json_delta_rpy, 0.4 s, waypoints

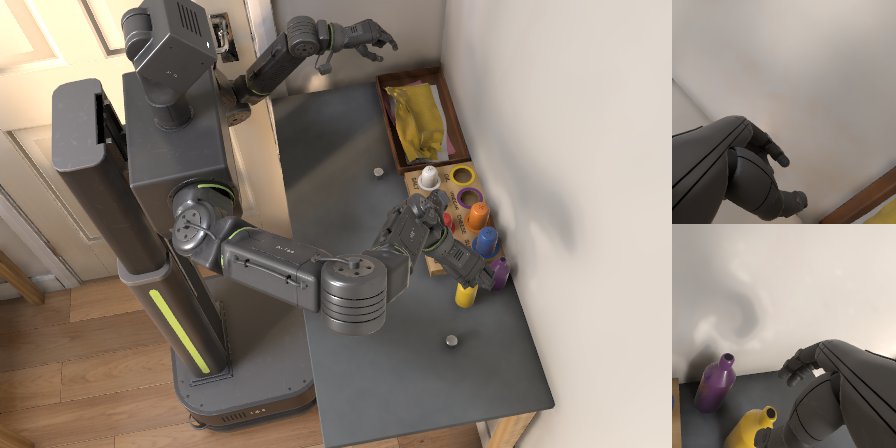R 536 -285 123, 23 3 -97, 62 -78 12, 53, tips 12 7 104, 20 72 105, 5 72 105, -8 34 55, -18 32 49. L 507 267 197, 62 -2 -79, -79 3 -62, 17, tips 12 -19 105, 13 -61 106, 5 -36 62, -8 -34 55, -18 -33 50. Base. Camera 216 -834 1311, 6 52 -85, 97 -22 -6

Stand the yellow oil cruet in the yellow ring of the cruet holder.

{"right": {"position": {"x": 0.8, "y": 1.5, "z": -58.5}, "rotation": {"roll": -0.1, "pitch": -0.4, "yaw": 0.0}, "thumb": {"thumb_x": 0.1, "thumb_y": -0.3, "thumb_z": 0.0}, "index": {"index_x": 0.0, "index_y": 0.2, "index_z": 0.0}, "middle": {"middle_x": 0.0, "middle_y": 0.2, "middle_z": 0.0}, "ring": {"ring_x": -0.1, "ring_y": 0.0, "ring_z": -0.8}, "little": {"little_x": 0.2, "little_y": 0.0, "little_z": 0.1}}, "left": {"rotation": {"roll": 0.0, "pitch": 0.1, "yaw": 0.0}, "grip": 0.22, "thumb": {"thumb_x": 0.1, "thumb_y": -0.5, "thumb_z": 0.0}, "index": {"index_x": -0.3, "index_y": -0.9, "index_z": 0.5}, "middle": {"middle_x": 0.0, "middle_y": 0.0, "middle_z": -0.6}, "ring": {"ring_x": -0.1, "ring_y": -0.1, "ring_z": -0.6}, "little": {"little_x": 0.4, "little_y": -0.1, "little_z": -0.6}}, "base": {"forward": 0.1, "left": 0.0, "turn_left": 0.0}}
